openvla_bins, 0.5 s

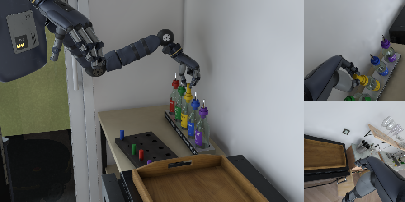R -168 -95 943, 0 93 36, 93 13 -33, 96, tips 15 -12 123, 21 106 124, 4 106 125, -13 107 122, -28 104 102. L 157 -69 1775, 1 93 36, -98 -6 18, 7, tips 14 -33 125, 25 -54 126, 5 -56 125, -10 -43 56, -22 -42 51. Base. Camera 819, 0 -93 -36

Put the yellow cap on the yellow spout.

128 128 128 128 128 128 255 128 128 128 128 128 128 128 128 128 128 128 128 128 128 128 129 116 123 128 128 128 73 127 144 129 130 111 128 128 114 129 128 130 131 128 129 131 128 128 128
